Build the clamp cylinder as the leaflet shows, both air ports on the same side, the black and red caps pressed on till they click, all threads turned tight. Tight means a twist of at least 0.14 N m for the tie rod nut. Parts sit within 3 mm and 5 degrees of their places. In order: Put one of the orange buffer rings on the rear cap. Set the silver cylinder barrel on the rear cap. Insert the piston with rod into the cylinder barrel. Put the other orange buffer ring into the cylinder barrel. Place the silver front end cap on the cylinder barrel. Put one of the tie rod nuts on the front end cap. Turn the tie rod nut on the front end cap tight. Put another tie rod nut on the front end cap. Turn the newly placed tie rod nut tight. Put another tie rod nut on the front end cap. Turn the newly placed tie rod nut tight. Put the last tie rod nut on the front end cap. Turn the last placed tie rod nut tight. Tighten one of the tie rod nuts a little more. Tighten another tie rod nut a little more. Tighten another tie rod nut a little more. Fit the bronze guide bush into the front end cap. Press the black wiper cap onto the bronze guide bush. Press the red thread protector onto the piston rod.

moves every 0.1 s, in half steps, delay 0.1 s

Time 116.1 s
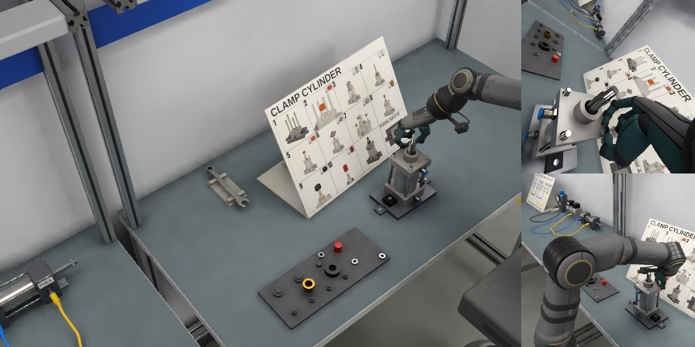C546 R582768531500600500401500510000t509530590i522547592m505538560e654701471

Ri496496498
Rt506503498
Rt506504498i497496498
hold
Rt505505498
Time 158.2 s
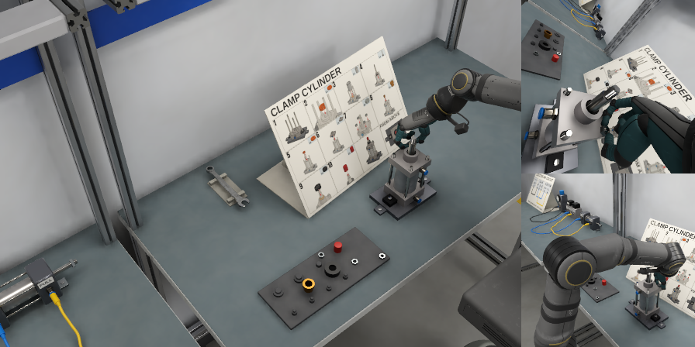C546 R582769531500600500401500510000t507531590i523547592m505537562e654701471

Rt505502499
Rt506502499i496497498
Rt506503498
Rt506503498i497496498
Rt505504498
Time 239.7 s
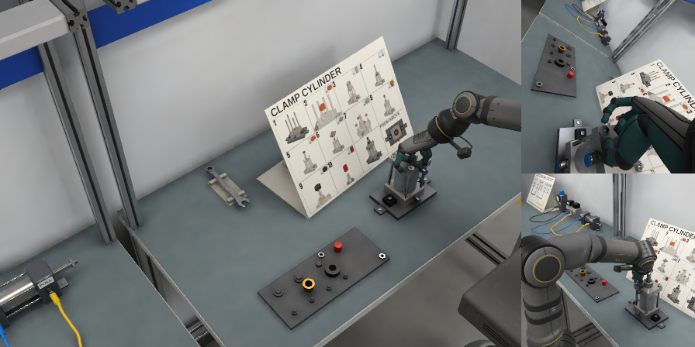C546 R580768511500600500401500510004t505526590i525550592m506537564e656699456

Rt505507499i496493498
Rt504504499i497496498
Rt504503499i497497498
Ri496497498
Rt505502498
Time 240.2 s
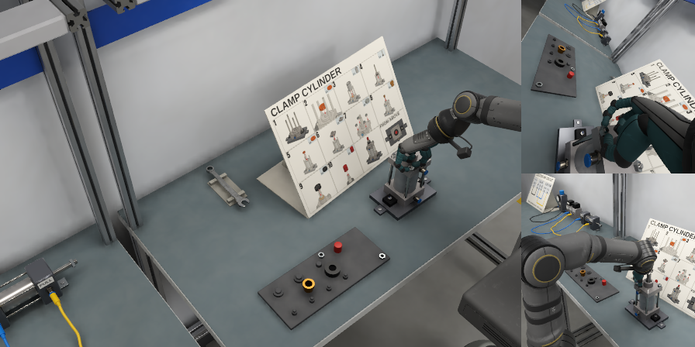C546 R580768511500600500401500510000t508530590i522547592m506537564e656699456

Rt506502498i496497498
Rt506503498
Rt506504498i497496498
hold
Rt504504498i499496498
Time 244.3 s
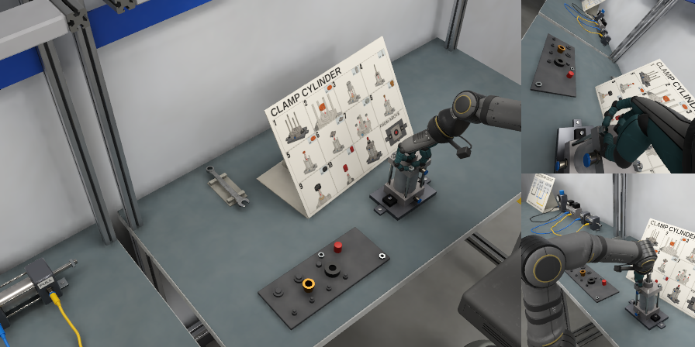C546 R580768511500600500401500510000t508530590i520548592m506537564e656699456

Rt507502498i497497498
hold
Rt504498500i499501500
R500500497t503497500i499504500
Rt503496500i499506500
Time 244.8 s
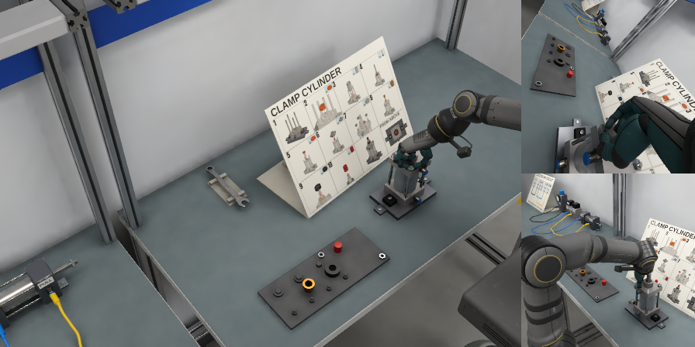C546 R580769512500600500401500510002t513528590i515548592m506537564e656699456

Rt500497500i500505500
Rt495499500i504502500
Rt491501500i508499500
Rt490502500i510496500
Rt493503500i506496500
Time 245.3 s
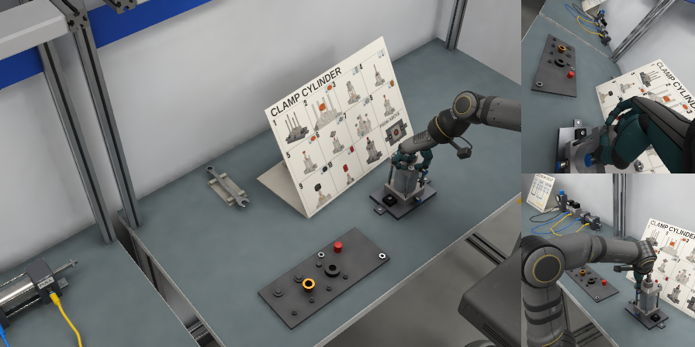C546 R580769511500600500401500510008t511524590i519554592m506537564e656699456

Rt499505499i501494499
Rt503507499i496493498
Rt505507499i495493498
Rt505504500
hold
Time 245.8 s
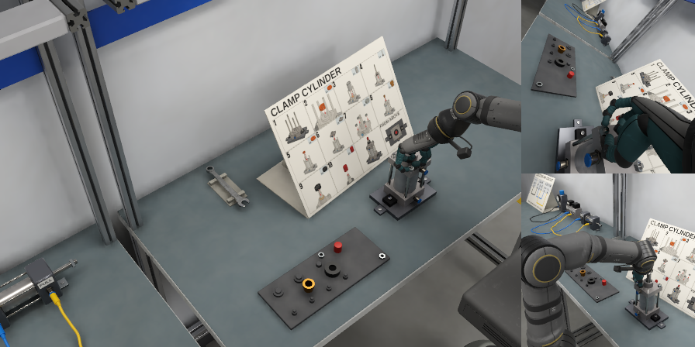C546 R580769511500600500401500510000t507530590i522547591m506537564e656699456

Ri498496498
Rt505502498
Ri497497498
Rt505502498
Ri497497498
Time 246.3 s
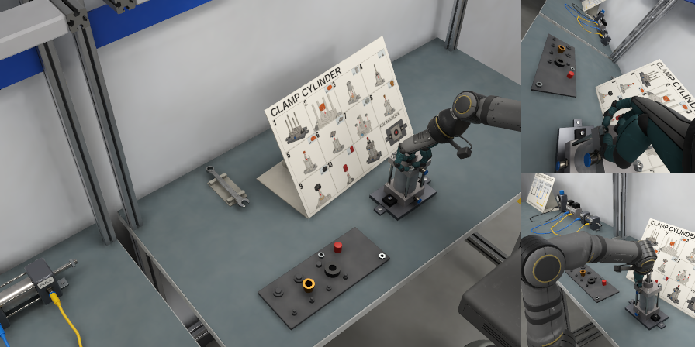C546 R580768511500600500401500510001t509529590i521547592m506537564e656699456

Rt505503499
hold
Rt501498500i499502500
Rt500497500i501505500
Rt499497500i501505500
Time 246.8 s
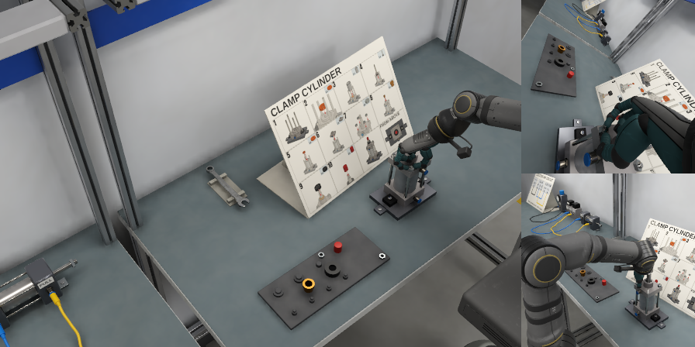C546 R580768511500600500401500510002t512527590i518549592m506537564e656699456

Rt497498500i503503500
Rt495500500i505500500
Rt493501500i506498500
Rt494502500i504497500
Rt498503500i501496500
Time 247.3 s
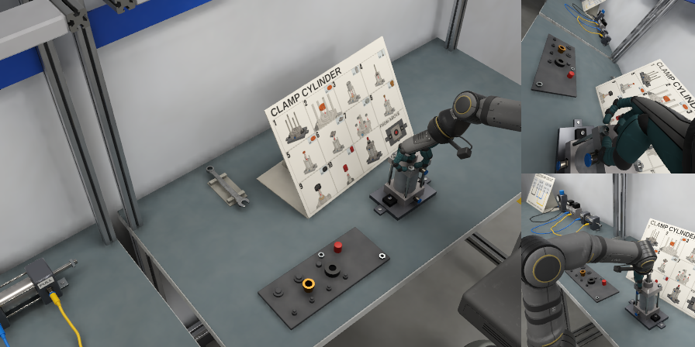C546 R580769511500600500401500510006t507525590i523552592m506537564e656699456

Rt503506499i498494498
Rt505507499i496493498
Rt505505499
hold
hold
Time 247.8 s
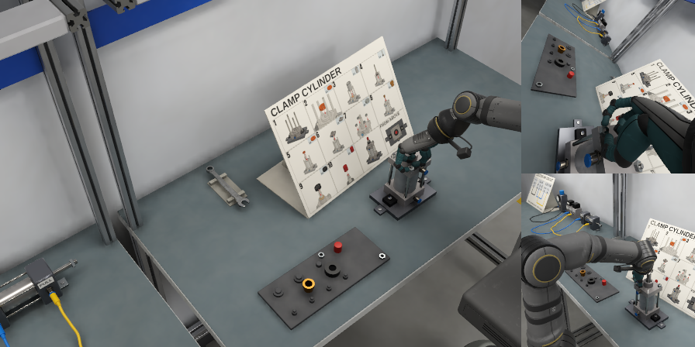C546 R580768511500600500401500510000t507530590i522547592m506537564e656699456

Ri497496498
Rt503502499
Rt504502499
Ri498496498
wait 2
Rt500498500i501500500
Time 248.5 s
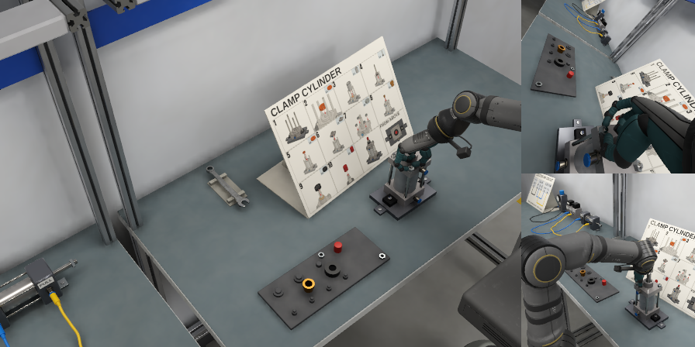C546 R580769511500600500401500510000t508530590i520548592m506537564e656699456

Rt498496500i502503500
Rt498496500i503504500
Rt498497500
Rt498498500i503501500
Rt497500500
Ri501499500
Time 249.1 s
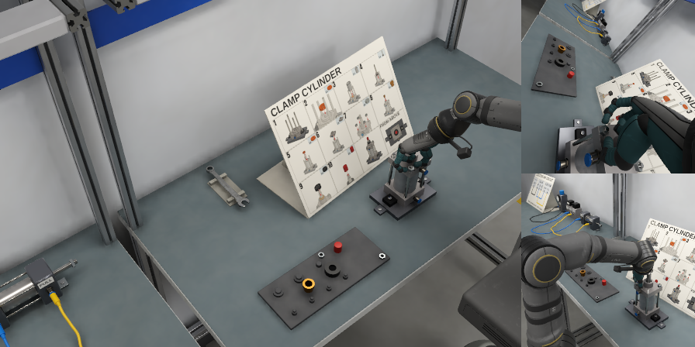C546 R580769511500600500401500510005t506526590i524551592m506537564e656699456

Rt499502500i499498499
Rt503504500i498495499
Rt505506499i496493498
Rt505507499i496493498
Rt504504499i497495498
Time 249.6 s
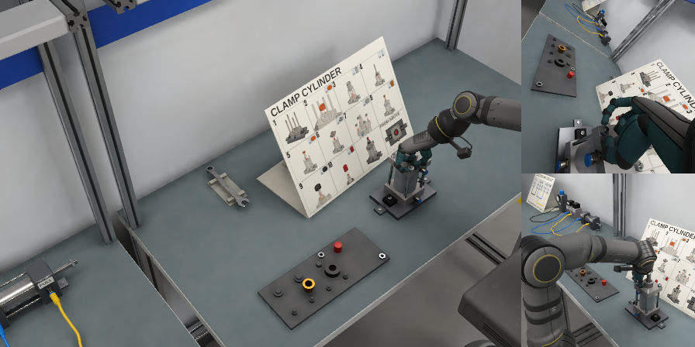C546 R580769511500600500401500510000t506529590i523547591m506537564e656699456

hold
Ri497496498
hold
hold
Ri498496498
hold
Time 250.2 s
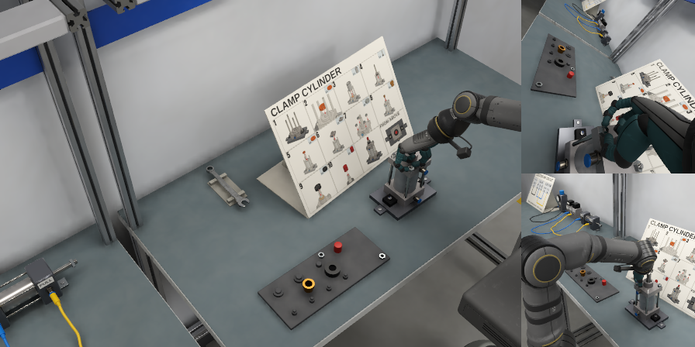C546 R580768511500600500401500510000t508530590i521547592m506537564e656699456

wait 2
Rt501501499i500497498
Rt498498500i502501499
Rt497496500i504503500
Rt498496500i501504500
Rt502496500i498505500
Rt507497500i494504500
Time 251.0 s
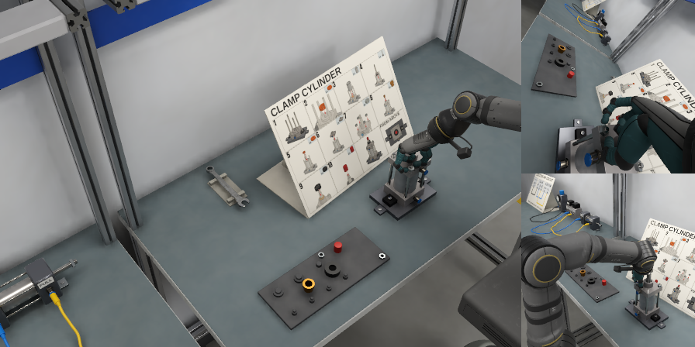C546 R580769511500600500401500510004t505527590i524550592m506537564e656699456

Rt508497500i492503500
Rt499500500i501500500
Rt501499500i499501500m500500499
Rt503499501i497502500m499500498
hold
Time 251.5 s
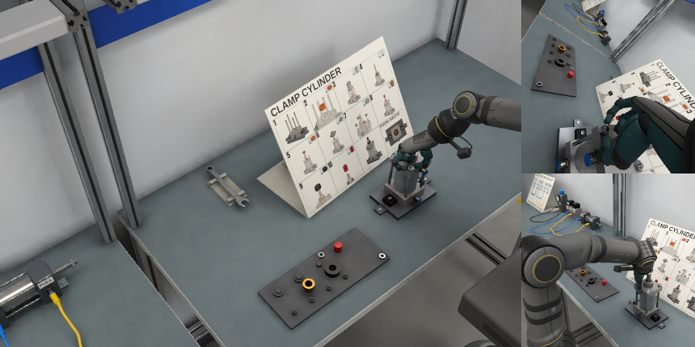C546 R580769511500600500401500510008t510524590i519554592m506537564e656699456

R500490500t503497501i496503500m500500499
R500472500t501498500
R501446501
R500420503
R497412500
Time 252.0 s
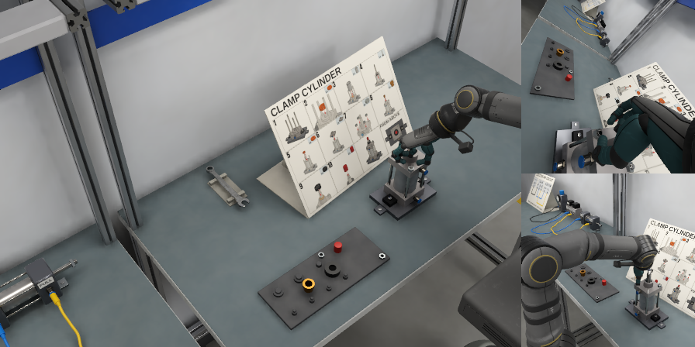C546 R580763511500600500401500510012t514522591i514557592m505537563e656699454

R489422494500502500500
R477452483500504500500
R460488469500508500500
R442524455500512500500
R427548445500514500500
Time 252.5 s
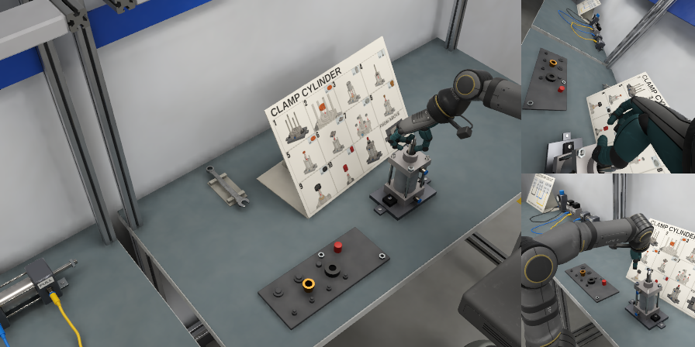C546 R575751507500600500401500514012t514522590i514557592m505537563e657699452

R418562437500516500500
R412566434500518500500
R409568431500518500500
R409566431501518501500
R408566430500518503500
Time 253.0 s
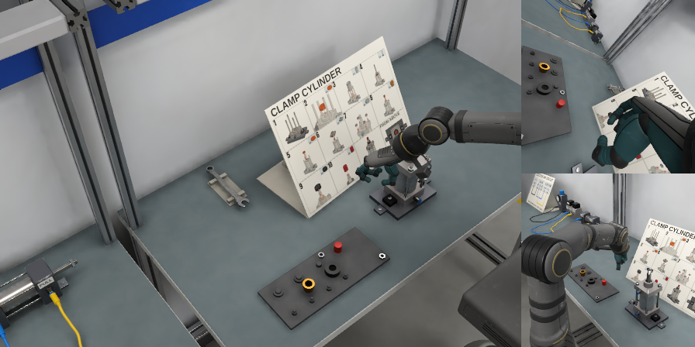C546 R556765493502600500404502527012t514522591i514557592m505537563e653699459

R407566428500518503500
R407568428500518503500
R408570430501516501500
R420574440501516501500
R440578455501512501500
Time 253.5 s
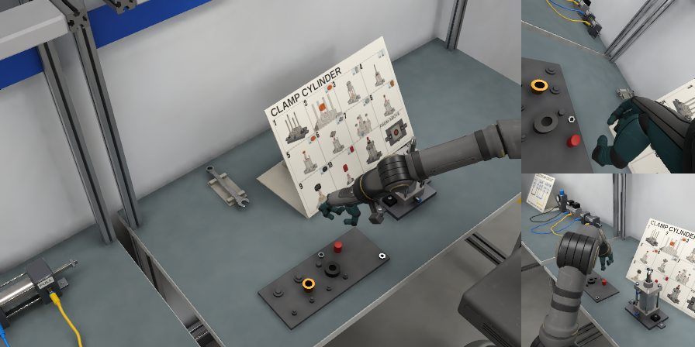C546 R535780477501600500408501539012t514522591i514557592m505537563e636705472

R464576473
R484564488
R496544498501502501500
R501522501
hold
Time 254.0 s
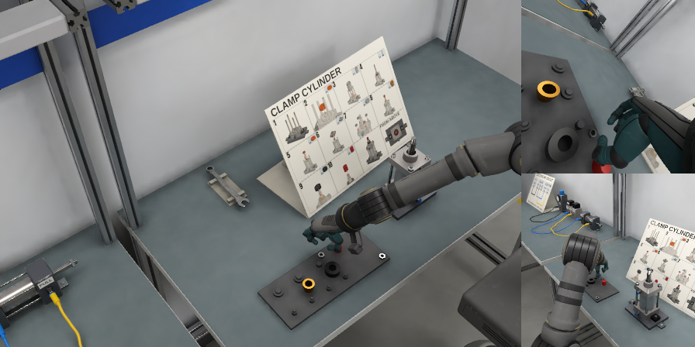C546 R528794472501600500410500543012t514522591i514557592m505537563e623712471

hold
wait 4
R500502503
R500506500499498501500
R499510499
R497512497
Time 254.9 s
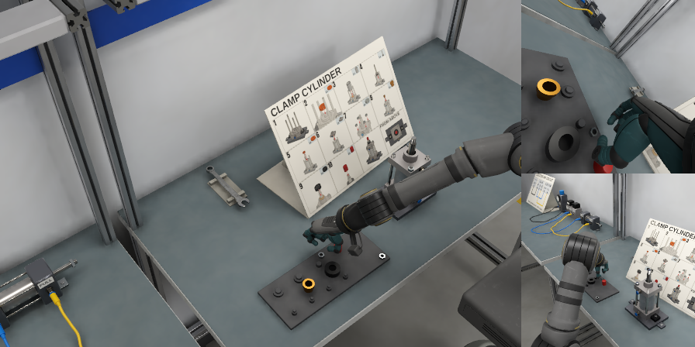C546 R528795472500600500410500543012t514522591i514557592m505537563e623712471

R497512497500498500500
R499512499
R499512499
R500512500
R500512500
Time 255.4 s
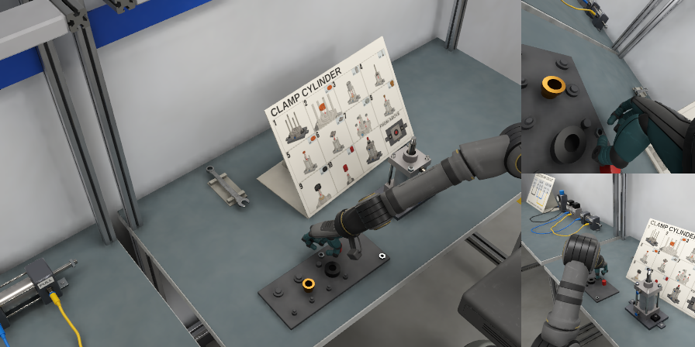C546 R528798471500600500409500542012t514522591i514557592m505537563e621713471

R501512501
R501510501
R501508501
R501506501
R501506501
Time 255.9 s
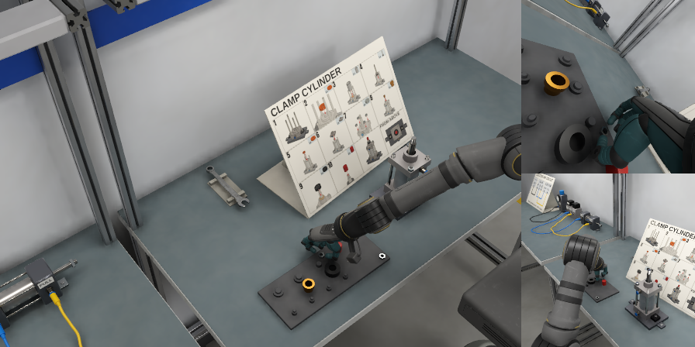C546 R528800471500600500409500542012t514522591i514557592m505537563e620714470

R501506501
R501506501
R501498501
R501498501
hold
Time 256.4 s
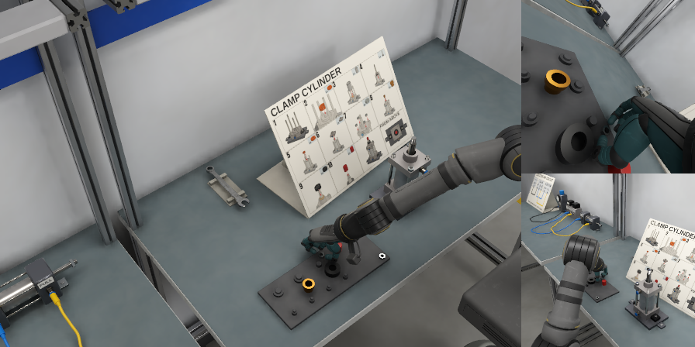C546 R528801471500600500409500542012t514522590i514557591m505537563e620714470

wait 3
Rt500501500i500499500
Rt500505500i500495500
hold
Ri501495500
Ri501495500
Rt500501500i501495500
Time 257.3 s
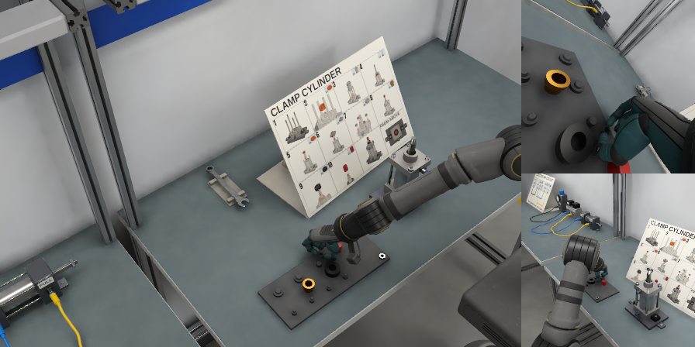C546 R527801471500600500409500542006t515526590i515553592m506537563e620714470

Rt500501500i500495500
R501500501t500499499i500499499
Rt500502498i500498498m500500497
hold
R501500501t501504499i501497499
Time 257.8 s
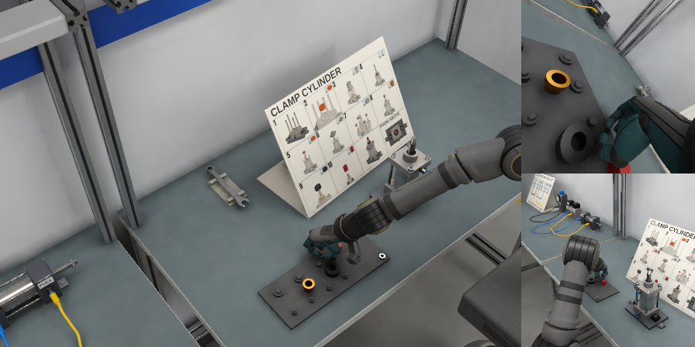C546 R528801471500600500409500542004t514526590i515549591m506537562e620714470

R501500501m500500497
R501502501
Ri500496499m500500497
Rm500500497
hold
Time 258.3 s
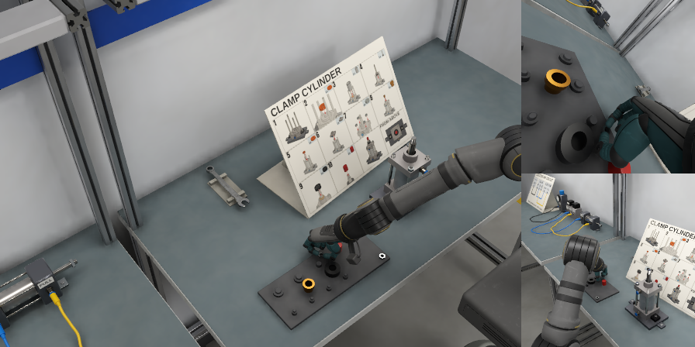C546 R528801471500600500409500542003t515527590i516549591m506537558e620714470

hold
hold
R501482501
R503462503
R511434512499508501500
R522422526500516500500
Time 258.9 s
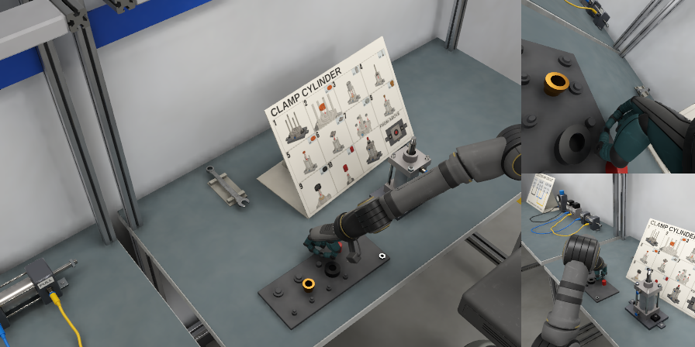C546 R528799471500600500409500542003t515527590i515549592m506537555e621714470

R536420543500528500500
R550430557500538500500
R557436565500544500500
R559438568499546499500
R559440568499546499500
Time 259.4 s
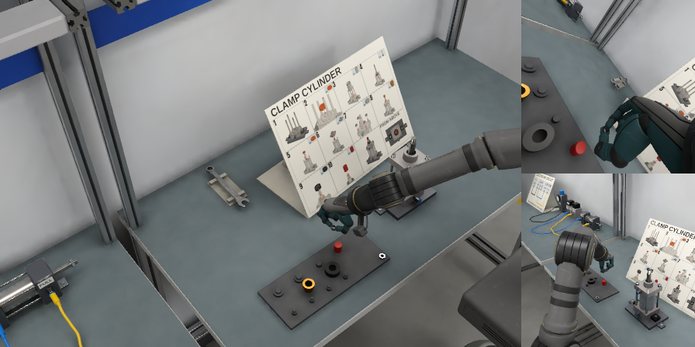C546 R536783480499600500420499561003t515527590i515549592m506537555e632707468

R559440568499546499500
R559440568501546499500
R559438568501546499500
R559438568501546499500
R558440566499548499500
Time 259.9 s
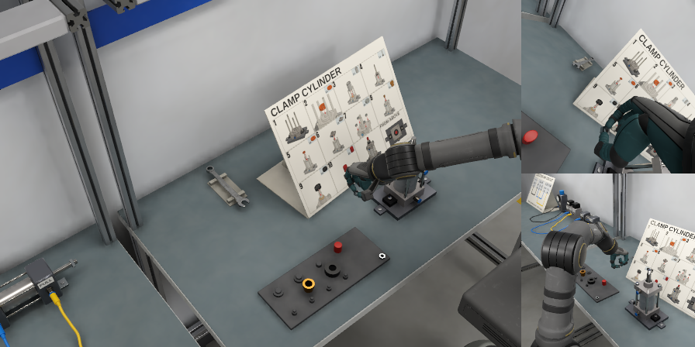C546 R549769495499600500447500585003t515527590i515549592m506537555e641702465

R558440569499548499500
R557440567500546500500
R558440569501546499500
R558440566501546499500
R554446562500542497500
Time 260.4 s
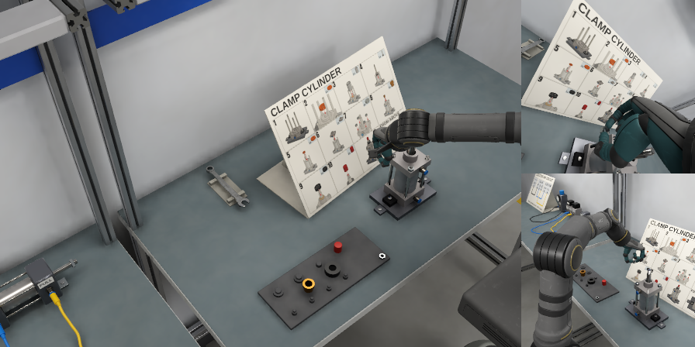C546 R562756509499600500480500598003t515527590i515548592m506537555e646701463

R549456556499538499500
R538482544500530500500
R527510532500522500500
R515546519
R507570510
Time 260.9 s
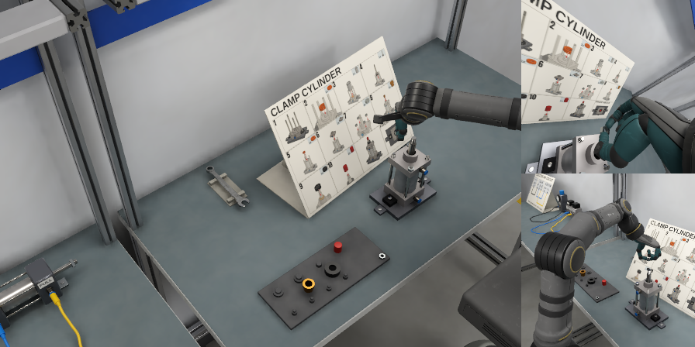C546 R572749520499600500508501600003t515527590i515548592m506537555e646701465

R503572503
R501558501
R500534500500500500500
hold
hold
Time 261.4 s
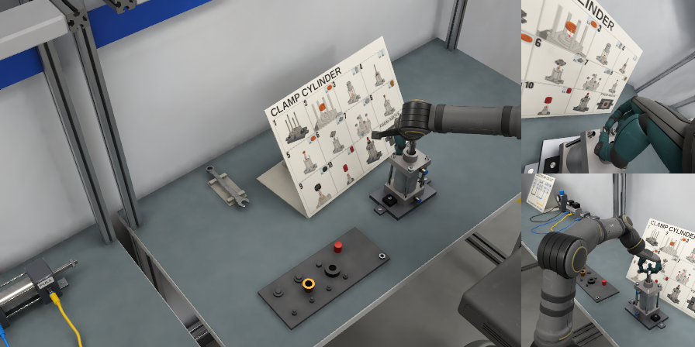C546 R573762521500600500509500600003t515527590i515548592m506537555e645701466

hold
R501498501
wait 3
R500502503
R499506501
R497510503
R496512501
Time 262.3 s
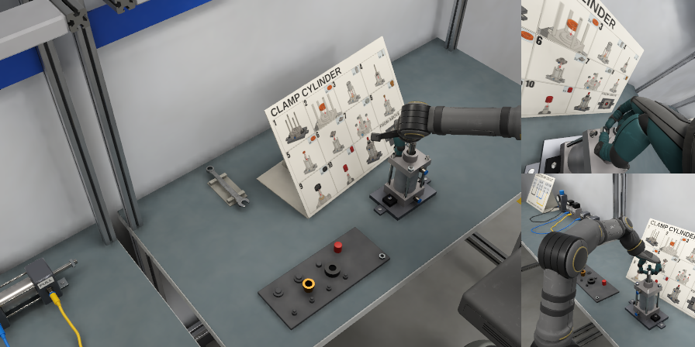C546 R573763521500600500509500600003t515527590i515548592m506537555e645701466

R496514501
R497514500
R499514501
R501512501
R501512501
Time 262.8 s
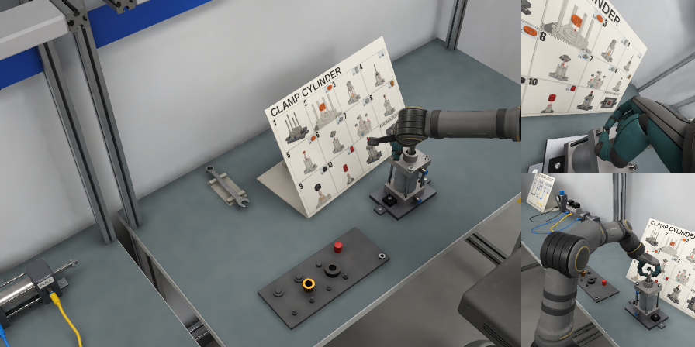C546 R572766521500600500510500600003t515527590i515548592m506537555e644702466

R501508501
R500508503
R500506503
R501506501
R501498501
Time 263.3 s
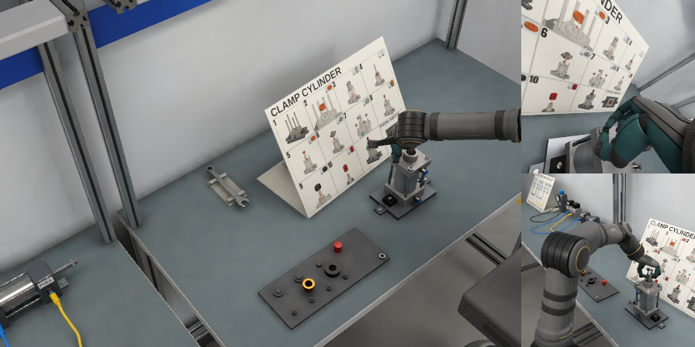C546 R572768521500600500509500600003t515527590i515548592m506537555e643702467

hold
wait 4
Rm500500501
Rt500499500i500503500m500500502
Rt500497500i501505500
Rt497497500i503504500m500500502
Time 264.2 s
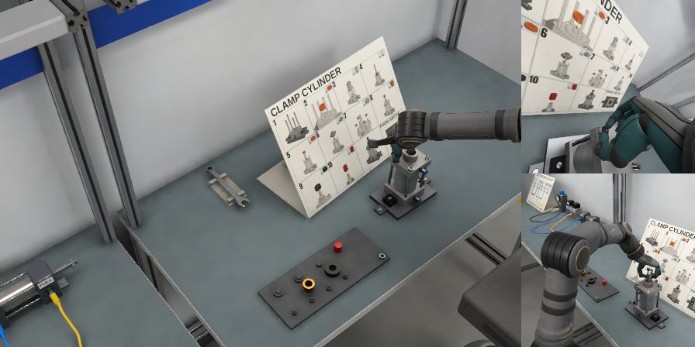C546 R572767521500600500509500600004t515526590i515550592m506537556e643702467

Rt494499500i506501500m500500502
Rt491501500i508498500m500500502
Rt492502500i506497500m500500502
Rt496503500i502496500
Rt501506499i498494499m500500501
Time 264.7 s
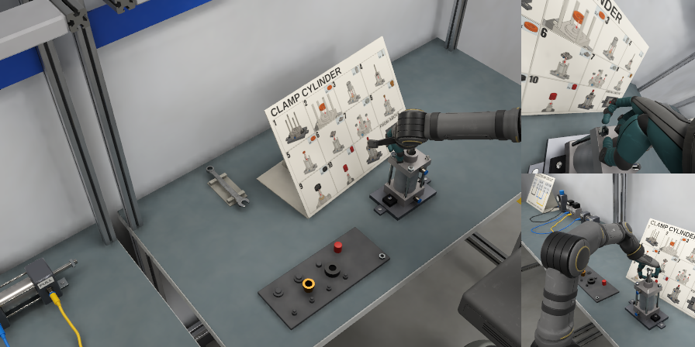C546 R572767521500600500509500600005t506526590i524550592m506537559e643702467

Rt505507499i496492498m500500501
Rt506506499
R501500501
Rt505503499i497496498m500500501
Rt505503498i496496497
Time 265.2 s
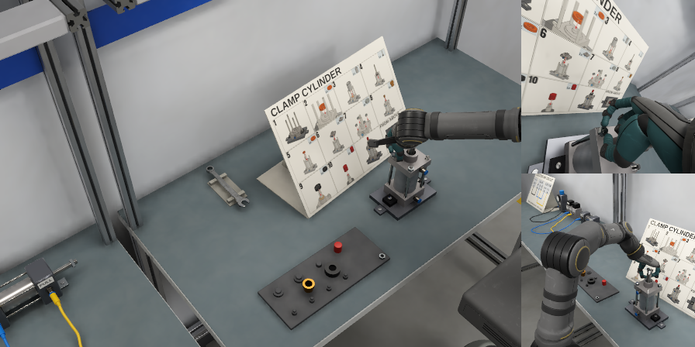C546 R572767521500600500509500600000t508530591i523547592m506537560e643702467

Rt506503498i496496497
Rt506503498i496496497
Rt506504498i496496497
Rt505505498
Rt505505498
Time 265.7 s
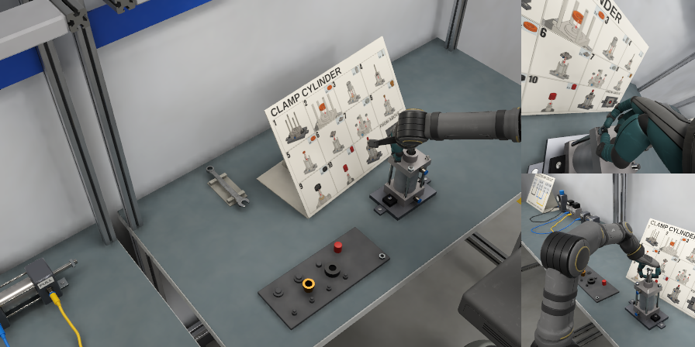C546 R572767521500600500509500600002t513527590i517548592m506537561e643702467

Rt502499500i499500500
Rt502498500i499503500
Rt502497500i500505500
Rt500497500
Rt495499500i504502500
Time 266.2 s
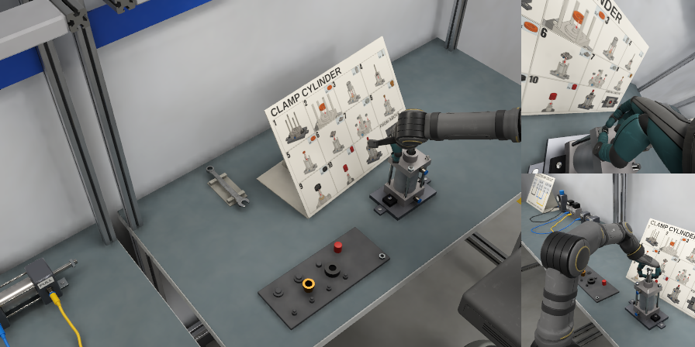C546 R572767521500600500509500600006t516525590i515552592m506537561e643702467

Rt491500500i508499500
Rt490502500i509497500
Rt494503500i505496499
Rt499505499i500494498
Rt504507499i497493498
